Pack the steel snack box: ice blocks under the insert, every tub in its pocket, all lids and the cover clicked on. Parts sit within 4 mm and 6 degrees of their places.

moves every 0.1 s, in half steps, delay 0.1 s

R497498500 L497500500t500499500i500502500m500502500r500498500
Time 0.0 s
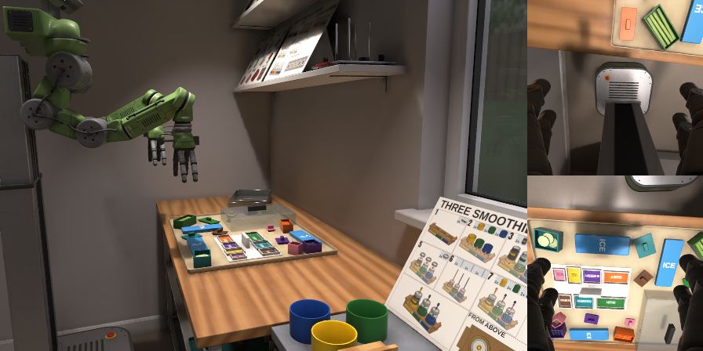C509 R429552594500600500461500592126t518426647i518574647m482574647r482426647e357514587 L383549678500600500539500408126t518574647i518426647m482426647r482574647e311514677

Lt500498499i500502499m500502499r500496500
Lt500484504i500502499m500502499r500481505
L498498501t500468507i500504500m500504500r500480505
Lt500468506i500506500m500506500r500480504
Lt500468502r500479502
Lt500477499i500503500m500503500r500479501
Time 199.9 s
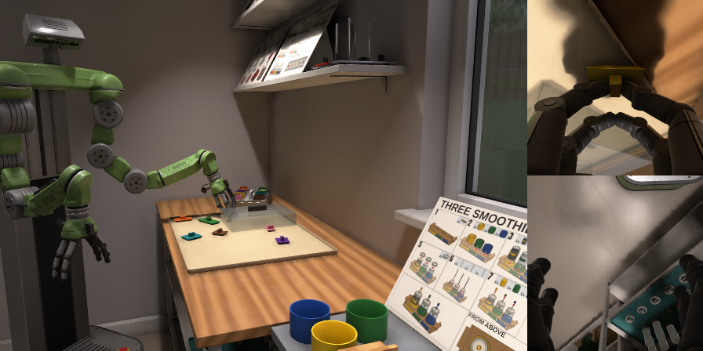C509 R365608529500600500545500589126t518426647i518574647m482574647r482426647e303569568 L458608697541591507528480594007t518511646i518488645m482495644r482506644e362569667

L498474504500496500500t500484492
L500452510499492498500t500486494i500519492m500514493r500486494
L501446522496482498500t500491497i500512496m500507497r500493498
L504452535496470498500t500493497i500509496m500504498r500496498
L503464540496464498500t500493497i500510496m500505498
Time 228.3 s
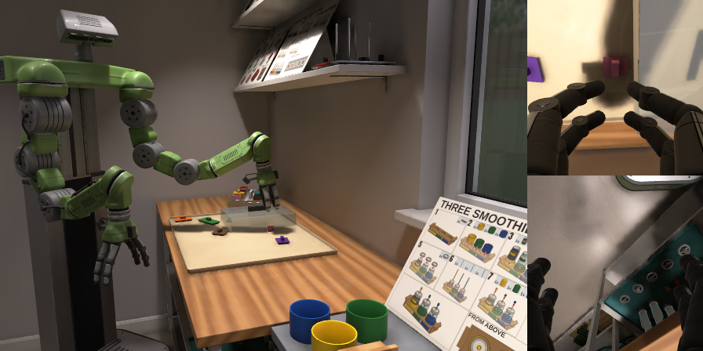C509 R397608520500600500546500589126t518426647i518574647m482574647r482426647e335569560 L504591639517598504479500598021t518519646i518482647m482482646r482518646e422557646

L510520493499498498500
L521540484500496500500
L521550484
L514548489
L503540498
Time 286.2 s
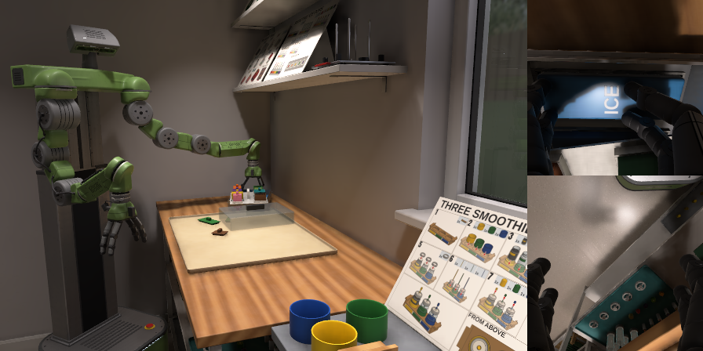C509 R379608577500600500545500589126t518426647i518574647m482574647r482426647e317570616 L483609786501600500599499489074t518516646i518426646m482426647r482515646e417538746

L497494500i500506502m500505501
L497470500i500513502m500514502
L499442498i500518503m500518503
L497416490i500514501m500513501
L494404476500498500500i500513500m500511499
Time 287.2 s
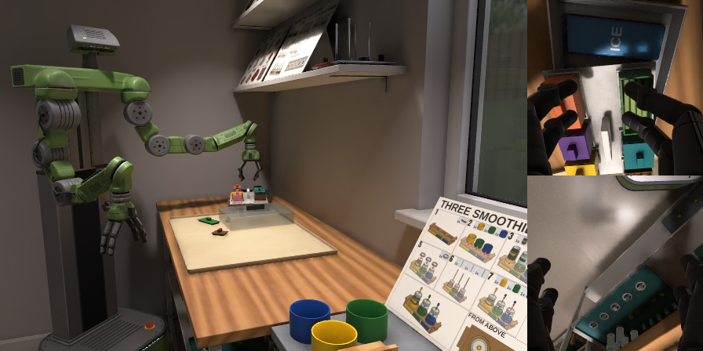C509 R379608577500600500545500589126t518426647i518574647m482574647r482426647e317570616 L480584765502600501600498498043t518516646i518457647m482454647r482516646e410539733

L483500392497488502500i500512500m500512500
L485504408497488502500i500512500m500512500
L489504430500492503500i500512500m500512500
L494504459500496503500i500512500m500512500
Li500512500m500512500
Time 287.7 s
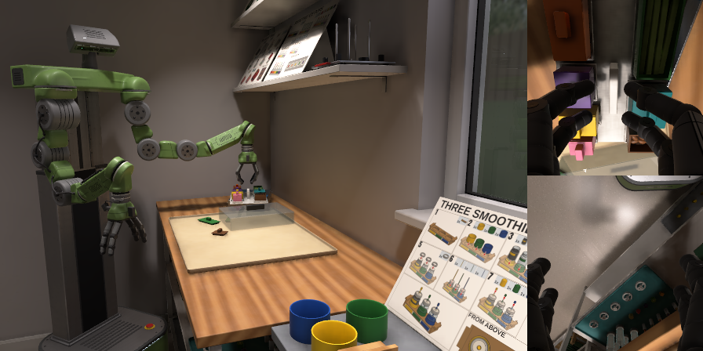C509 R379608577500600500545500589126t518426647i518574647m482574647r482426647e317570616 L477585745501600501600499506027t518516646i518473647m482469647r482516646e406543723

Li500505500m500513500
L497498500i500505500m500506500
L497502500499500498500i500503500m500506500
L494518499499500496500t500490496i500516494m500514494r500486494
L494536499498500494500t500500501i500502500m500503500r500501501
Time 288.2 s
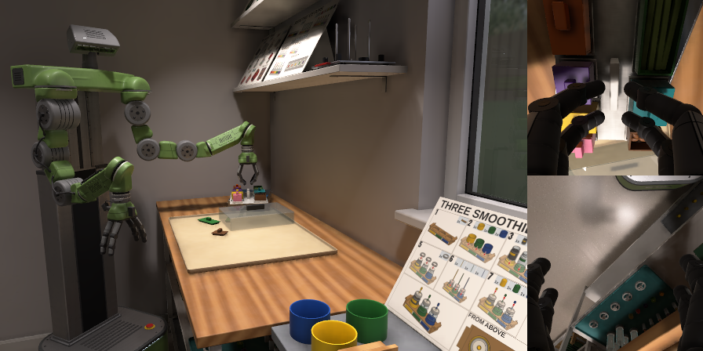C509 R379608577500600500545500589126t518426647i518574647m482574647r482426647e317570616 L477586744501600500600499507017t518516646i518483647m482482647r482515646e406543723

L496540501499500496500r500503501
L497534500
L497524500
L497516500
L497506500m500499500
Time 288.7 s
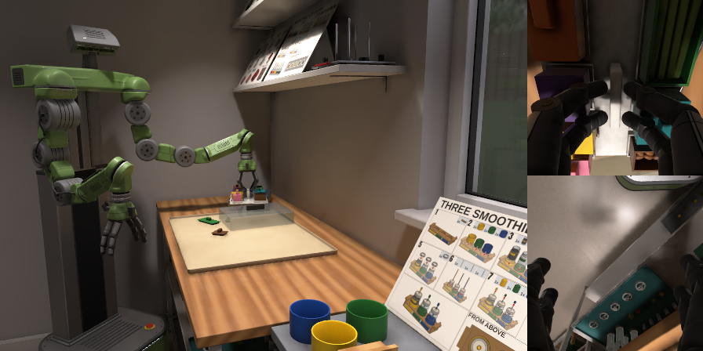C509 R379608577500600500545500589126t518426647i518574647m482574647r482426647e317570616 L477595744503600499600497507016t518516647i518484647m482485647r482516646e403550722

hold
hold
Lt500496500i500502500m500503500r500499501
L497504500t500494500i500505500m500505500r500497501
Lr500496500
Lt500498499i500502500m500502500r500501500
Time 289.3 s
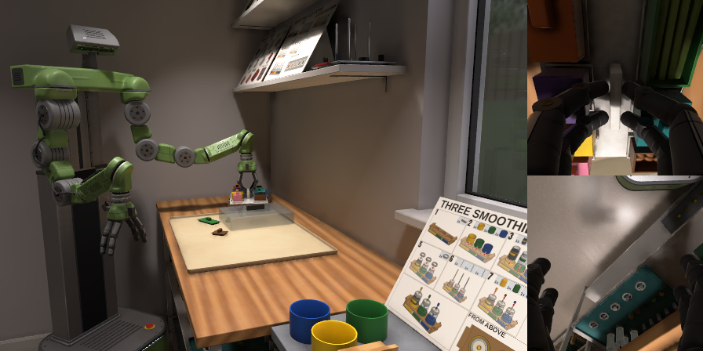C509 R379608577500600500545500589126t518426647i518574647m482574647r482426647e317570616 L477595744504600500600497507011t518513647i518486646m482487647r482514646e403550722

Lt500487494i500516493m500516493r500484493
Lt501477488i500529483m500530483r500471484
Lt501474485i500533479m500533479r500467480
L497500500t500476486i500531481m500532480r500469481
L497500500t500477487m500531481r500470482
Lt500476487i500531481m500532481r500469482
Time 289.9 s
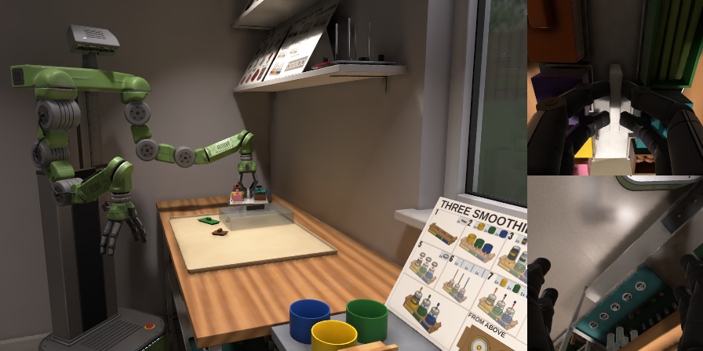C509 R379608577500600500545500589126t518426647i518574647m482574647r482426647e317570616 L477596744503600500600497506005t518511646i518489646m482489646r482511645e403550722

Lt500475486i500533480m500533479r500468480
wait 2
L497494500
L497488500
L498482501
L499476506
L498478517500504497500
L500480530502508499500
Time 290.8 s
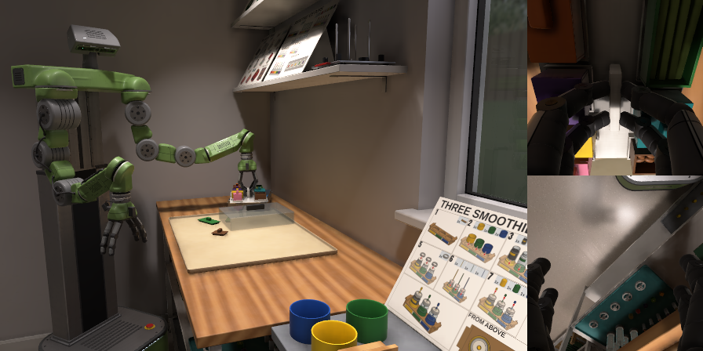C509 R379608577500600500545500589126t518426647i518574647m482574647r482426647e317570616 L477594745503600500600497506005t518510646i518489646m482489646r482511645e403549723

L503486543500510500500
L505490549500512500500
L504494555500514500500
L503494553500514500500t500476486i500532480m500532480r500469481
L502494549502512499500
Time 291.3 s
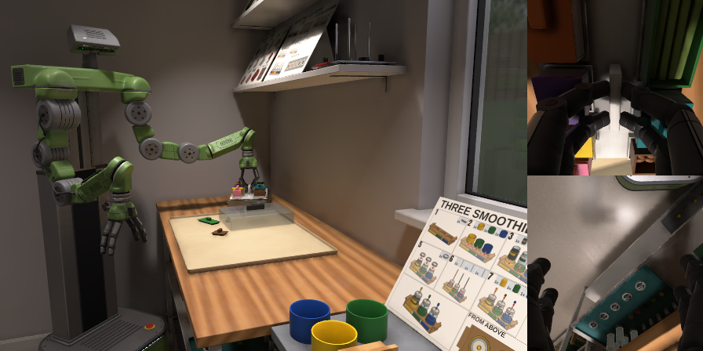C509 R379608577500600500545500589126t518426647i518574647m482574647r482426647e317570616 L479592756503600499600497496005t518510646i518489646m482489646r482511645e407546728

L501492540500510497500
L498492524
Li500533479m500533479r500468480
hold
hold
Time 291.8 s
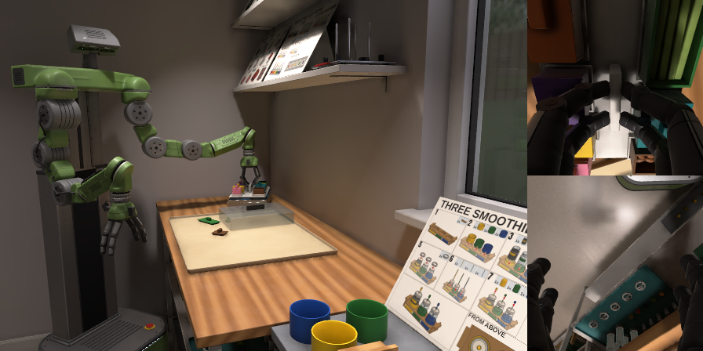C509 R379608577500600500545500589126t518426647i518574647m482574647r482426647e317570616 L479592765503600498599497489005t518510646i518489646m482489646r482511645e409543733

L500494500503500498500
L501496502505502496500
L502498503504502495500
L500498503
L498504501
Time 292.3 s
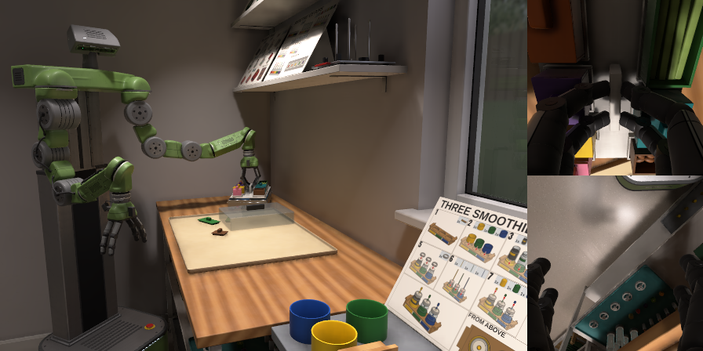C509 R379608577500600500545500589126t518426647i518574647m482574647r482426647e317570616 L480593766506600501599494488005t518510646i518489646m482489646r482511645e408545733

L497512500502500499500
L492508493
L487500490
L490502493498500504500
L497506500496500505500
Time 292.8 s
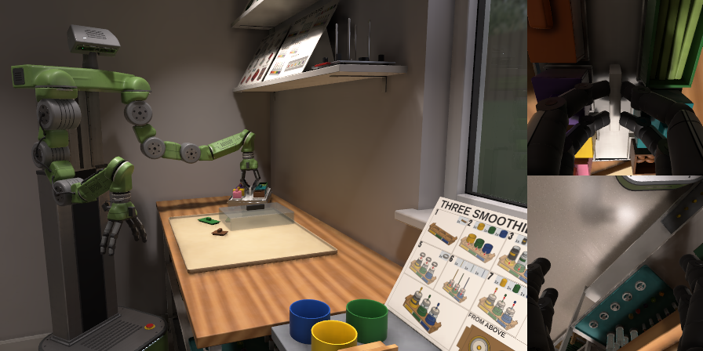C509 R379608577500600500545500589126t518426647i518574647m482574647r482426647e317570616 L479596765506600501599494489005t518510646i518489646m482489646r482511645e406547732

L501508502496500505500
L500512503
L498510501
L497508500
L496502498
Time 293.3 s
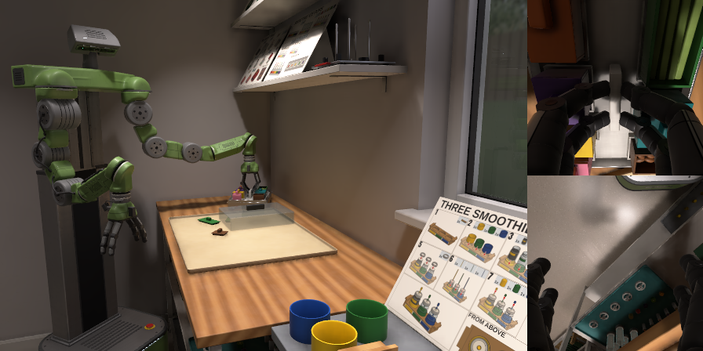C509 R379608577500600500545500589126t518426647i518574647m482574647r482426647e317570616 L480601765503600499599497489005t518510646i518489646m482489646r482511645e408547733

L496500498
L499498498
hold
L497496500
Lt500475486i500534478m500534478
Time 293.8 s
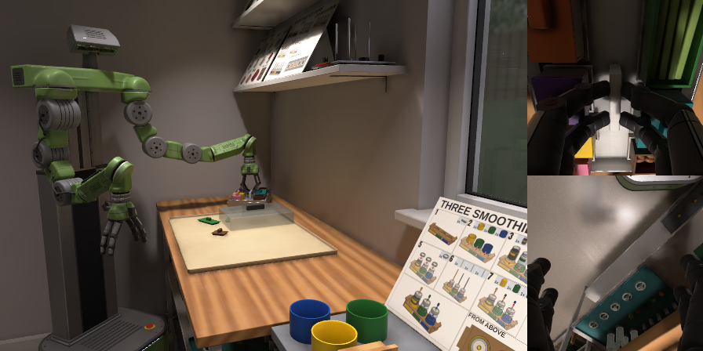C509 R379608577500600500545500589126t518426647i518574647m482574647r482426647e317570616 L480602765503600499599497489005t518510646i518489646m482489646r482511645e408547733

L497500500t500481490i500527485m500527485r500474486
Lt500493497i500510496m500510496r500491496
Lt500501500i500499500m500499500r500501500
L497502500t500501500i500499500m500499500r500501500
Lt500501500i500498500m500498500r500501500
L497500500t500502500i500498500m500498500r500502500
L496494498r500503500
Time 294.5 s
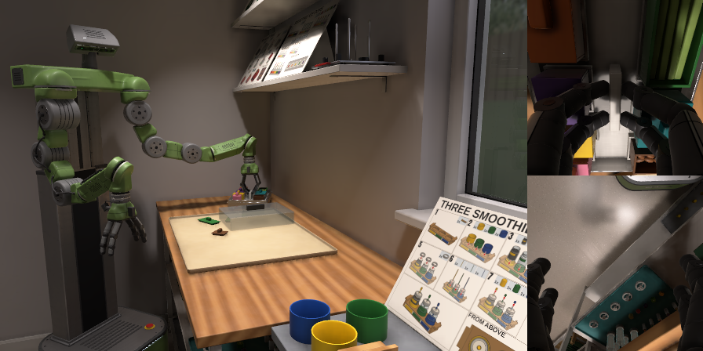C509 R379608577500600500545500589126t518426647i518574647m482574647r482426647e317570616 L480602765503600499599497489010t518513647i518487646m482487646r482512645e408547733

Re500502500 L495474491e499484496
L493454478500502500500r500502500
L487456444498504501500t500501500m500499500
L479474410497504502500i500499500m500499500
L478486393496504501500t500501500m500499500r500501501
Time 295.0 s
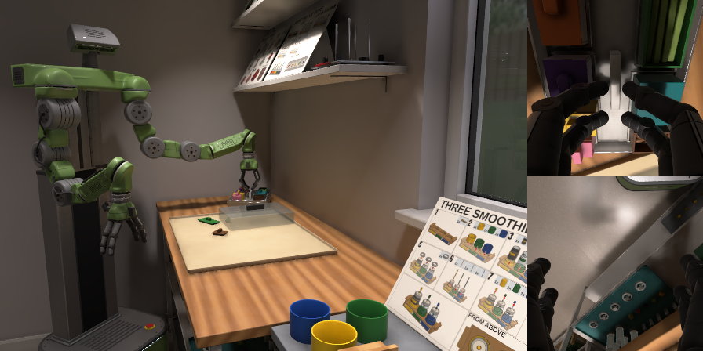C509 R379608577500600500545500589126t518426647i518574647m482574647r482426647e317570616 L479595760503600499599497487013t518515647i518485646m482485646r482515646e407545730

L476494390496504501500t500501500i500499500m500499500
L476498390495506504500
L476498390495506504500
L479498390494506502500
L477498389494504502500
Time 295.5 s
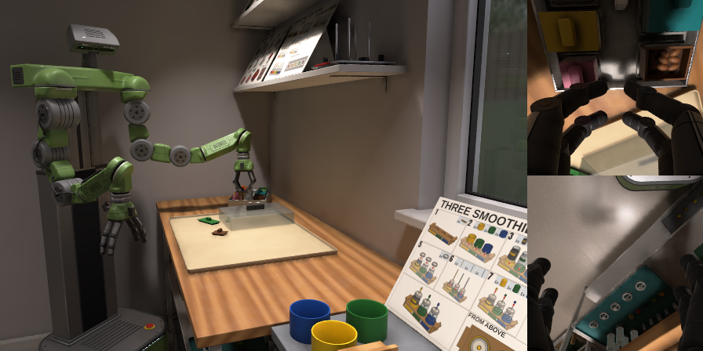C509 R379608577500600500545500589126t518426647i518574647m482574647r482426647e317570616 L473593731502600496598497483016t518516647i518484646m482484646r482516647e399549717

L477498389495504504500
L476498390495506504500
L477498392494506502500
L477496392494506502500
L477496392494504502500
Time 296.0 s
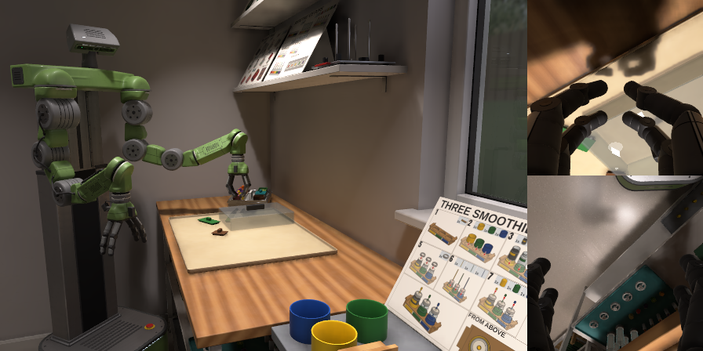C509 R379608577500600500545500589126t518426647i518574647m482574647r482426647e317570616 L467592699500600492597498478016t518516647i518484646m482484646r482516647e393552706

L477496392494504502500
L477498392494506502500
L477498392494506502500
L478496393496504501500
L478496393496504501500
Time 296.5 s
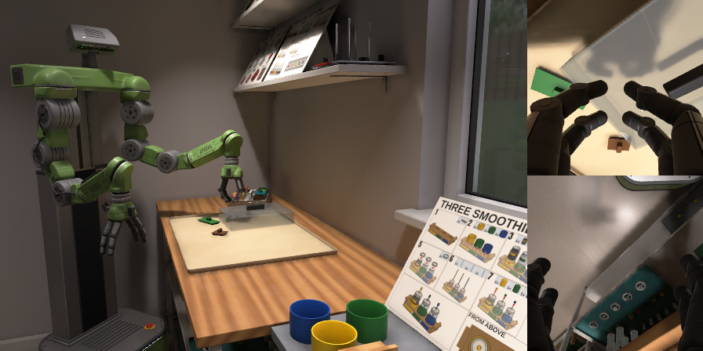C509 R379608577500600500545500589126t518426647i518574647m482574647r482426647e317570616 L462592672498599489596499474016t518516647i518484646m482484646r482516647e392553698

L478496393494506502500
L478496393494506502500
L478496393494504502500
L478496396496504501500
L482498411496504501500
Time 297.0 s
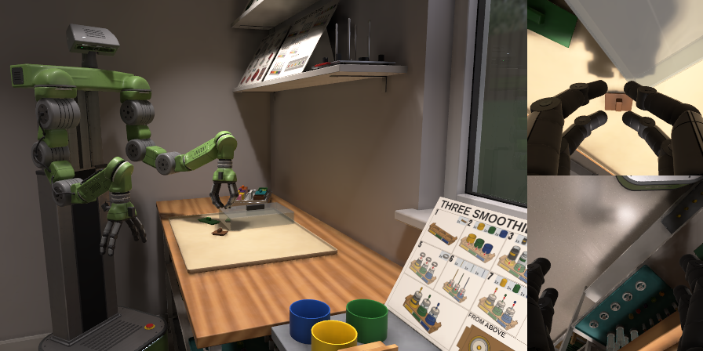C509 R379608577500600500545500589126t518426647i518574647m482574647r482426647e317570616 L456591643496599486595500470016t518516647i518484646m482484646r482516647e395554687

L486498433496504501500
L492498463
L497496490
hold
hold
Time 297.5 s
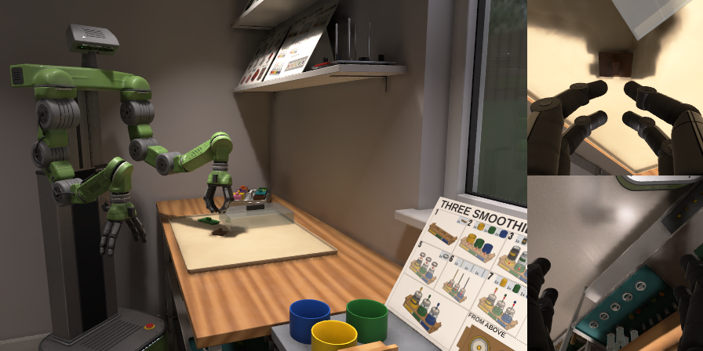C509 R379608576500600500545500589126t518426647i518574647m482574647r482426647e317570616 L453591627494599484594500467016t518516647i518484646m482484646r482516647e396553680

hold
L498500501
L500502503
hold
L501500504
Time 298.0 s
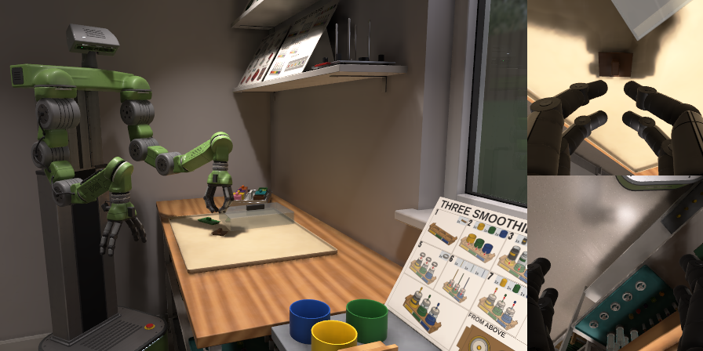C509 R379608576500600500545500589126t518426647i518574647m482574647r482426647e317570616 L453591627494598483594500467016t518516647i518484646m482484646r482516647e396553680

hold
hold
hold
L498520497t500502500i500497500m500498500r500502500
L495542494
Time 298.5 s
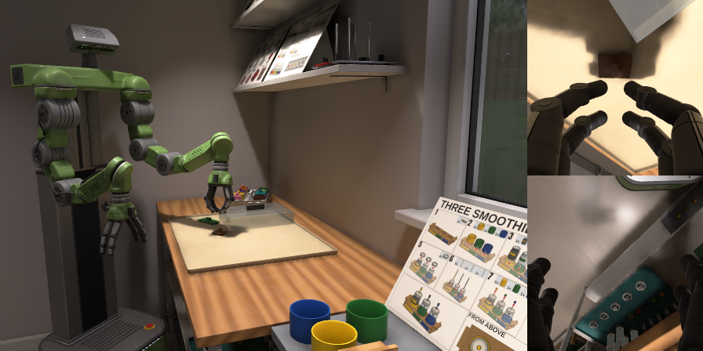C509 R379608577500600500545500589126t518426647i518574647m482574647r482426647e317570616 L454593628494598484594500467016t518516647i518484646m482484646r482516647e396554680

L493558490m500498500
L494560489
L494552492
L496538495
L498524497
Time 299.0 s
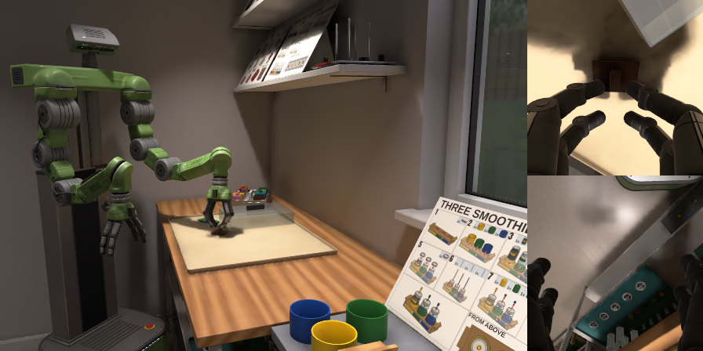C509 R379608576500600500545500589126t518426647i518574647m482574647r482426647e317570616 L453607625494598484594500467021t518518647i518481646m482482646r482518647e395559680

L496514498
L497506500
L498502501
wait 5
L498496501
hold
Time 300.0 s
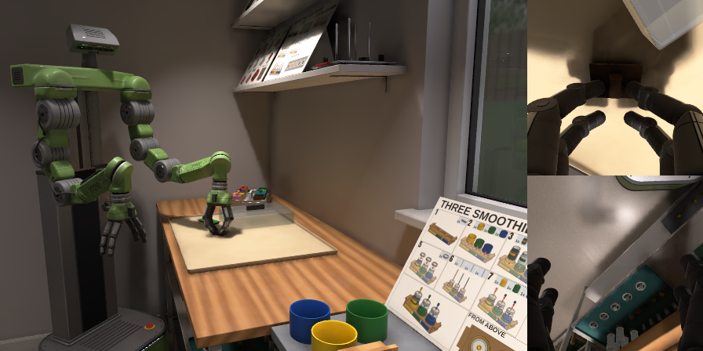C509 R379608576500600500545500589126t518426647i518574647m482574647r482426647e317570616 L452610625494598483594500467021t518518647i518481646m482482646r482518647e394560680

hold
hold
Lt500495500i500504500m500504500r500495500
hold
Lt500495500i500504500m500504500r500495500
Lt500495500i500504500m500505500r500495500
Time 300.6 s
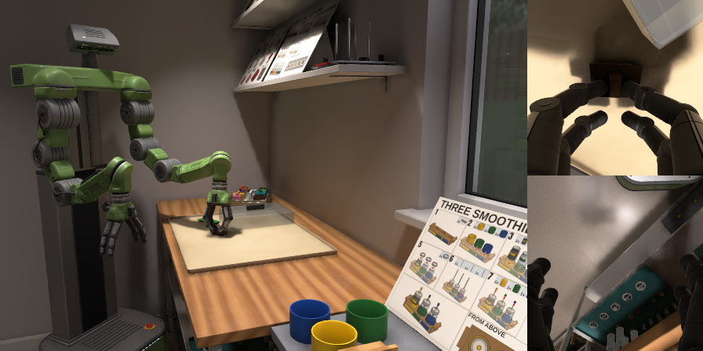C509 R379608576500600500545500589126t518426647i518574647m482574647r482426647e317570616 L452609625494598483594500467013t518514647i518484646m482485646r482514647e394560680

Li500504500r500496500
Lt500499500i500501500m500504500
Lt500494497i500509497m500507497r500492497
Lt500488494i500518492m500515492r500484492
Lt500484492i500523489m500519490r500480489
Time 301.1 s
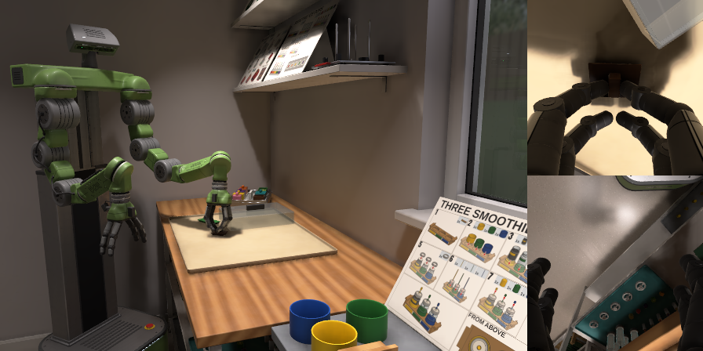C509 R379608576500600500545500589126t518426647i518574647m482574647r482426647e317570616 L452609625494598483594500467008t518511647i518487647m482492645r482507645e394560680

L500498503i500523488
L500482503t500483492i500524488m500517491r500482490
L500456503m500517491
L504432515
L510418535
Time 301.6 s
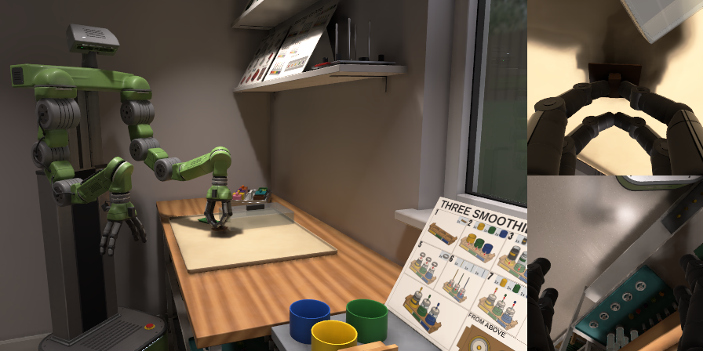C509 R379608576500600500545500589126t518426647i518574647m482574647r482426647e317570616 L453601626495598483595499467006t518510646i518488646m482494644r482505644e395558680

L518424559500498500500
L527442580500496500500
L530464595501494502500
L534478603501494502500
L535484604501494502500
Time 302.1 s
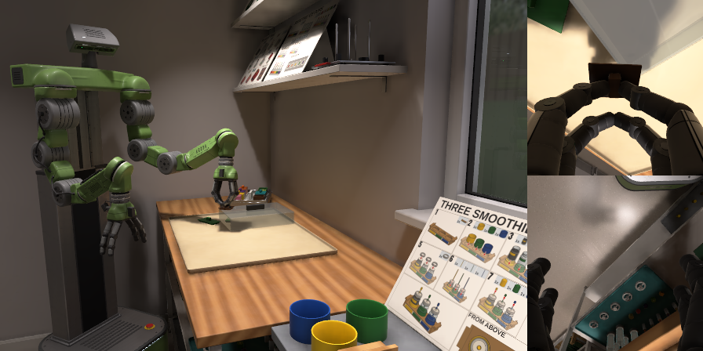C509 R379608577500600500545500589126t518426647i518574647m482574647r482426647e317570616 L460587647496598482596499471006t518510646i518488646m482494644r482505644e397552689

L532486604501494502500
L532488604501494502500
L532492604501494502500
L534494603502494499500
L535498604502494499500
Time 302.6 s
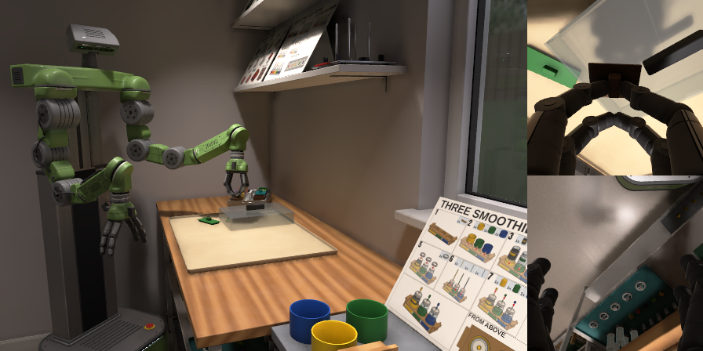C509 R379608577500600500545500589126t518426647i518574647m482574647r482426647e317570616 L468585672496598482597500476006t518510646i518488646m482494644r482505644e399549697

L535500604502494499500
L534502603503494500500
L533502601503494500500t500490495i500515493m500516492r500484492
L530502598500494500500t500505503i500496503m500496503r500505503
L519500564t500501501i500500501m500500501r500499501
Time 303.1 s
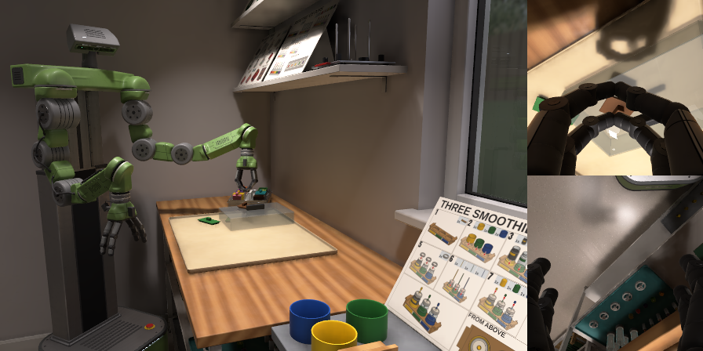C509 R379608577500600500545500589126t518426647i518574647m482574647r482426647e317570616 L478586699496598482598500482000t518505644i518494644m482494644r482505644e405545708

Lt500504502i500497502m500497502r500504502
L497498500m500498501
L496496498500500500500t500503501i500497501m500497501r500504501
L496488488500506500500t500507500i500493501m500493501r500508500
Re502502499 L494478472500514500500t500509500i500491500m500491500r500509500e500476487
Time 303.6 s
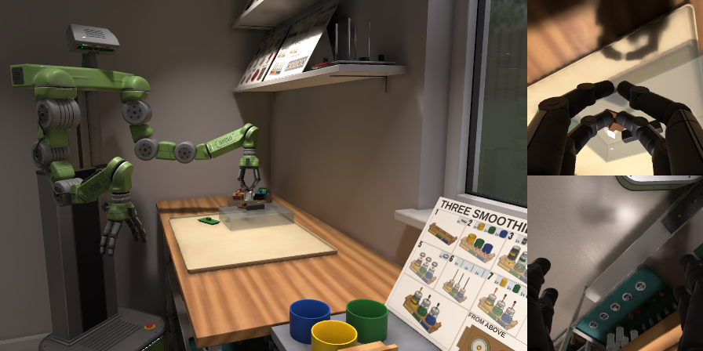C509 R379608577500600500545500589126t518426647i518574647m482574647r482426647e317570616 L480585704496598482598500481006t518511647i518489646m482489646r482511647e408543711

Re502504499 L488476451502524499500e496470478
L484480437502532499500
L482486428502536499500
L483490425500536500500
L484492434500532500500
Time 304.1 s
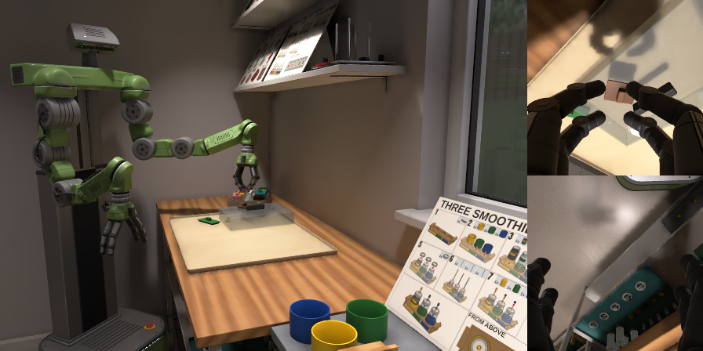C509 R379608577500600500545500589126t518426647i518574647m482574647r482426647e317571616 L476581690492598484590500457020t518518647i518482646m482482646r482518646e407538705

L487494447499526498500
L491494469499516498500
hold
L497498500
hold
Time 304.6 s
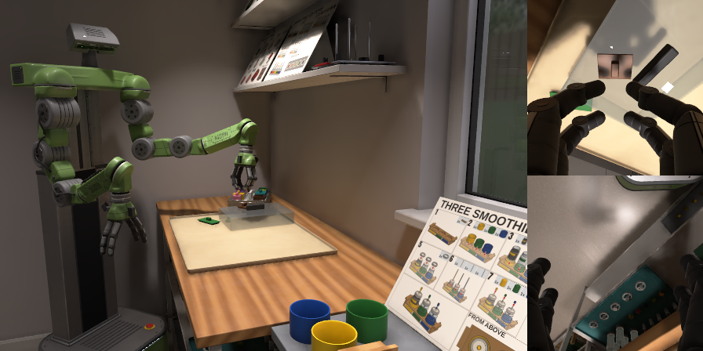C509 R379608577500600500545500589126t518426647i518574647m482574647r482426647e317571616 L474580680491599486582500443020t518518647i518482646m482482646r482518646e406536700

hold
L496512498
L495530494
L494548492
L492556493
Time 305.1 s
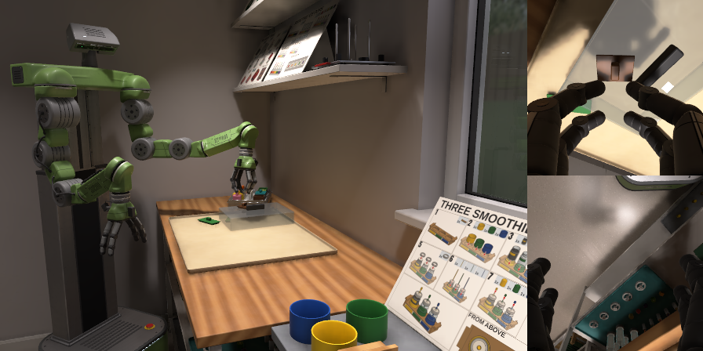C509 R379608577500600500545500589126t518426647i518574647m482574647r482426647e317571616 L474585679490598486582500443020t518518647i518482646m482482646r482518646e406539700

L492550493498500501500
L494536495
L495524496
L496518498
hold
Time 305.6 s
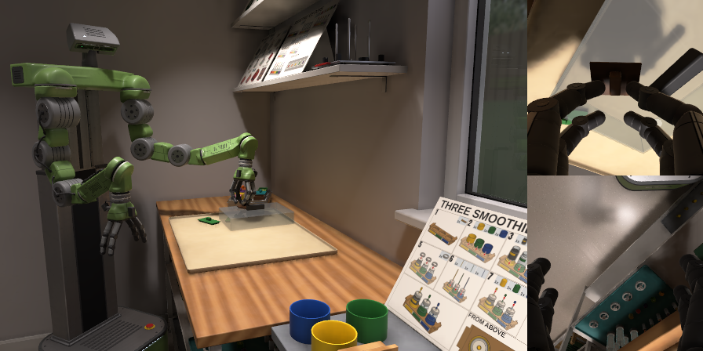C509 R379608577500600500545500589126t518426647i518574647m482574647r482426647e317571616 L473596678489598485582500443020t518518647i518482646m482482646r482518646e404546700

hold
L498500501
hold
Lt500499500r500499500
Lt500495500i500504500m500504500r500495500
hold
Lt500495500m500504500r500495500
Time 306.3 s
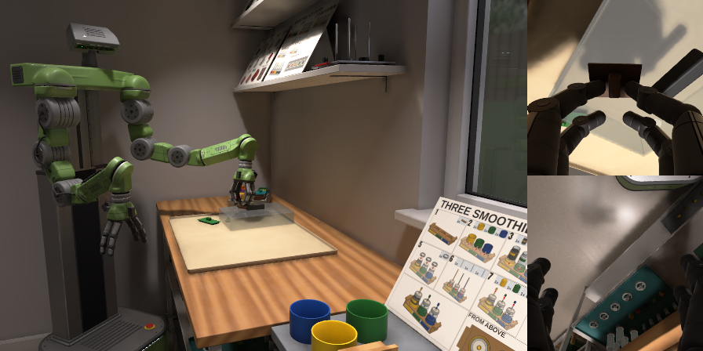C509 R379608577500600500545500589126t518426647i518574647m482574647r482426647e317571616 L473596678490598485582500443014t518514647i518484646m482484646r482515647e404547700

Lt500495500i500504500m500504500r500495500
Li500501500m500504500
Li500499500m500504500
Lt500495498i500507498m500506498r500494498
Lt500489495i500517493m500513494r500486493
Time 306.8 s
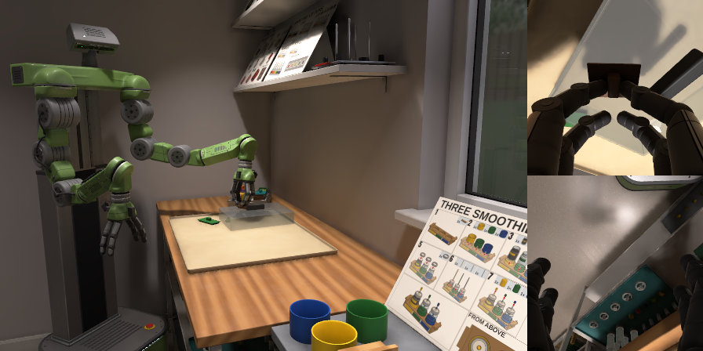C509 R379608577500600500545500589126t518426647i518574647m482574647r482426647e317571616 L473596678490598485582500443010t518511647i518485647m482489646r482510646e404547700

Lt500484492i500525488m500520489r500478488
Lr500482490
Lt500484492i500524488m500518491r500482490
hold
hold
L497476500
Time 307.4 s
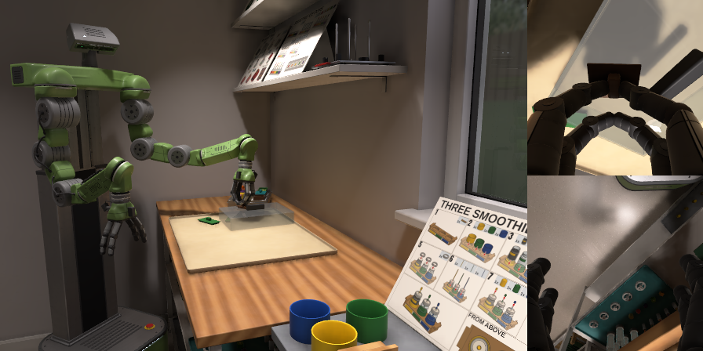C509 R379608577500600500545500589126t518426647i518574647m482574647r482426647e317571616 L473597678490598485582500443006t518509646i518487646m482494644r482504644e404547700

L499452506500498500500
L508450537502490499500
L519462571502482499500
L527478590500478500500
L529490596500478500500
